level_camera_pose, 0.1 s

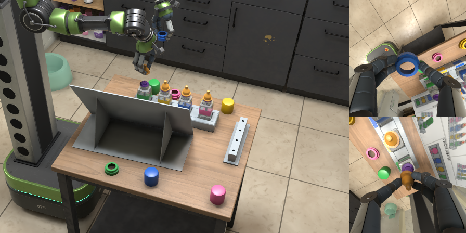R -65 1103 1470, -5 100 -5, -62 -7 -78, 17, tips 0 -19 144, 12 15 146, -12 15 146. L -1 1098 1703, 0 100 0, 61 0 -79, 41, tips 0 30 145, 12 -28 146, -12 -29 146. Base. Camera 1299, 3 68 74, 100 -4 0
R484776618495600495438493422017t500500500i500500500m500500500 L500774676500600500561500421041t500500500i500500500m500500500 B500500500

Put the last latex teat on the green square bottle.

R484779617496600495438493422002t500506498i500495498m500495498 L500774676500600500561500421026t500476492i500520494m500520494
